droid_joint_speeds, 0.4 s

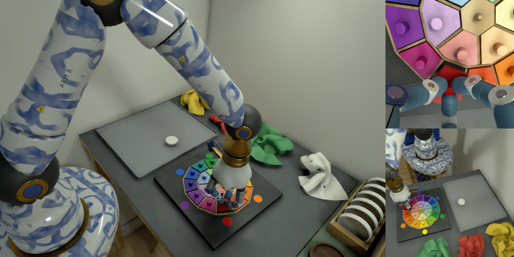R joints 17 28 -32 116 23 42 -7, 360 -281 55, 1 0 -100, 56 -83 1, 7, tips 0 -12 146, 10 6 146, -10 6 146. Torso joints 483. Base. Camera -47 -406 611, 67 40 -62, 55 -83 6

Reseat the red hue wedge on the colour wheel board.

[0.05, 0.06, 0.06, 0.03, 0.05, -0.09, -0.07, 1.00, 0.000, 0.000, 0.000, 0.000, 0.000, 0.000, 0.000, 0.000, 0.000, 0.000, 0.000, 0.000, 0.000]
